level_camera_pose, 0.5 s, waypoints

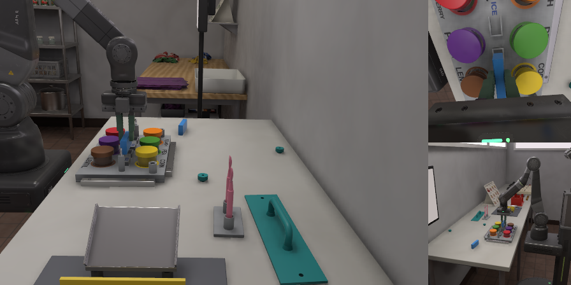R -228 318 935, 0 100 0, 100 0 6, 16. Base. Camera 1268, 1 33 94, 100 -4 0
R443580484500600500600500506016 B500500500

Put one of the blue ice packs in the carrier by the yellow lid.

R443587484500600500600500506013
